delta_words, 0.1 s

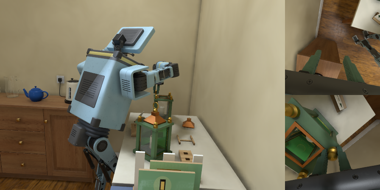R 138 396 1759, 0 100 0, -85 0 53, 24. L -167 232 1981, 0 100 0, 0 0 -100, 55. Base. Camera 622, 1 24 97, 100 -5 0

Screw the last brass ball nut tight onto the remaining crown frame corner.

R down 6 close 24 L right 0 B500500500
